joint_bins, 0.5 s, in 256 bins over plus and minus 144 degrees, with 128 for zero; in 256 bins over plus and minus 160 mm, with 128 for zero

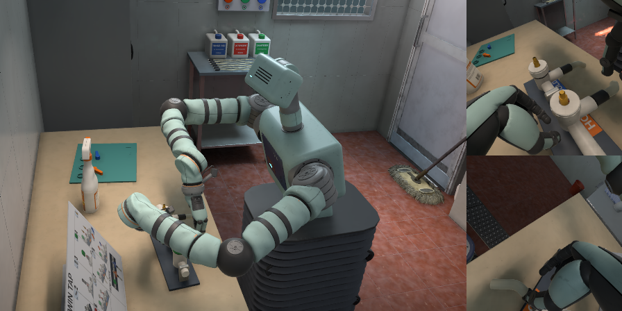R joints 108 27 -78 100 113 -75 22, 410 107 86, 2 -26 -96, -8 96 -26, 16, tips 13 19 104, 13 60 105, 5 37 63. L joints 79 48 -52 84 139 -102 5, 517 106 58, -42 12 -90, -9 98 17, 7, tips 13 -25 104, 13 -53 105, 5 -36 62. Torso joints 127. Base. Camera 676 1163 973, -28 -82 -50, -96 27 8

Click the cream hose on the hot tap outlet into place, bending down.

126 129 128 129 126 130 127 52 128 128 128 128 128 128 128 128 128 128 128 128 129 128 128 128 23 128 128 128 128 128 128 128 128 128 128 128 128 128
